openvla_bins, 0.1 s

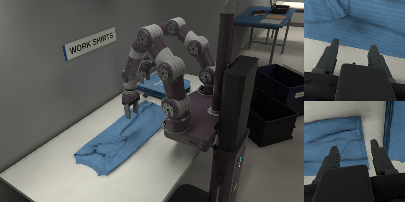R -46 -139 1676, 1 88 48, 56 -40 73, 60. L -107 68 1371, 2 88 48, 55 -41 73, 58. Base. Camera 904, -4 -86 -50

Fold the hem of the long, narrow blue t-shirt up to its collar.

128 130 129 128 128 128 163 140 127 139 127 127 129 156 128 128 128
